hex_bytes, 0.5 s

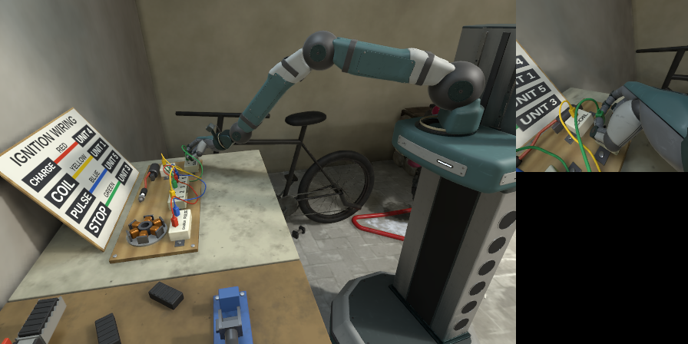R -283 444 958, -76 57 -32, -39 -1 92, 2, tips 20 35 106, 20 58 107, 7 45 63. Base. Camera 1327, -2 47 88, 100 5 0

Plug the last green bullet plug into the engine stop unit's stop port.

7517F68638007EA804FFF800800800800800800800800800800800800
